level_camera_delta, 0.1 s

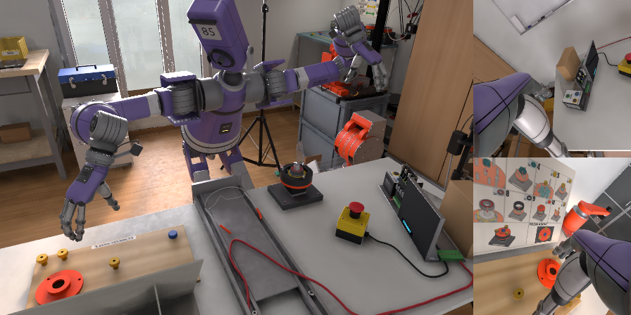R -337 521 607, 2 100 0, -49 1 -87, 96, tips 15 -12 123, 21 104 125, 4 107 125, -12 107 122. L 427 354 1104, 0 100 0, -69 0 72, 96, tips 15 12 123, 21 -106 124, 4 -106 125, -13 -107 122. Base. Camera 688, -1 50 87, 100 1 0

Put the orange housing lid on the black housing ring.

R447509465500519501500t500500500i500501500m500501500r500500500 L500500500 B500500500
